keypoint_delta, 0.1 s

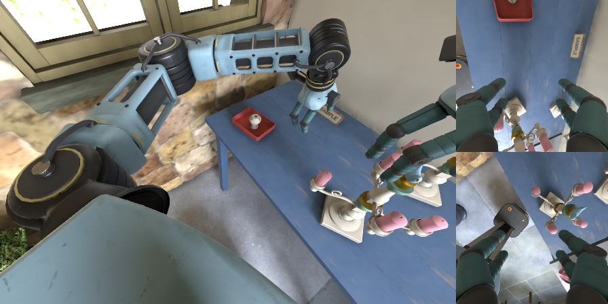R 262 204 134, 0 100 0, 100 0 7, 81, tips 19 -49 131, 19 49 131, -19 48 131, -19 -49 131. L 247 355 392, 30 93 22, 76 -37 54, 80, tips 18 48 131, 19 -48 131, -19 -49 131, -19 48 131. Base. Camera 1421, 0 81 59, 100 0 0

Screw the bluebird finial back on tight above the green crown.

done
